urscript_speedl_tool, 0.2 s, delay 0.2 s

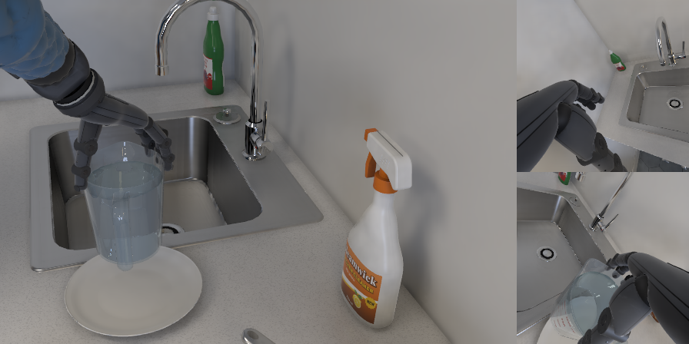R -188 421 716, -3 100 -4, 68 5 73, 96, tips 18 -12 121, 30 114 118, 6 115 121, -18 109 120. L -517 132 920, 0 100 0, -44 0 -90, 96, tips 17 13 122, 29 -106 123, 6 -107 125, -18 -107 121. Camera 772, 2 51 86, 100 -3 0

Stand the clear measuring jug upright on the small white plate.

speedl(in_tool([-0.090, -0.063, 0.030, -0.03, -0.03, -0.15]), a=5) # right
rq_move(2) # right
set_thumb([0.000, 0.000, 0.000]) # right
set_index([0.000, 0.000, 0.000]) # right
set_middle([0.000, 0.000, 0.000]) # right
set_ring([0.000, -0.020, 0.008]) # right
speedl(in_tool([0.000, 0.000, 0.000, 0.00, 0.00, 0.00]), a=5) # left
rq_move(0) # left
set_thumb([0.000, 0.000, 0.000]) # left
set_index([0.000, 0.000, 0.000]) # left
set_middle([0.000, 0.000, 0.000]) # left
set_ring([0.000, 0.000, 0.000]) # left
